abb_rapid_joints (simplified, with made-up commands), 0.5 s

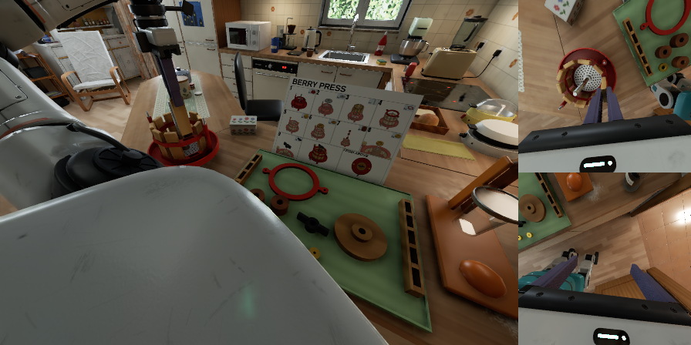R joints -12 130 47 106 137 -102 43, 330 -280 347, 0 0 -100, 0 -100 0, 128. L joints 54 124 -41 91 -70 107 -13, 186 629 263, -1 0 -100, 15 -99 0, 11. Torso joints 398. Base. Head 58 44. Camera 114 70 471, 38 61 -69, 85 -53 0
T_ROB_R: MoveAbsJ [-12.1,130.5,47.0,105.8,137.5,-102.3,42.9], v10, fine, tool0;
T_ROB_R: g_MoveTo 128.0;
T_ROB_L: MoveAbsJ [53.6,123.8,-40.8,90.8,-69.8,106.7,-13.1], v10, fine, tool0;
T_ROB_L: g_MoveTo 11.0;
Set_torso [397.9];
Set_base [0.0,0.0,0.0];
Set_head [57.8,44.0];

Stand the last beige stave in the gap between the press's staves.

T_ROB_L: MoveAbsJ [55.5,125.8,-50.5,95.9,-69.6,97.9,-13.1], v100, fine, tool0;
T_ROB_L: g_MoveTo 0.0;
Set_head [57.7,44.0];
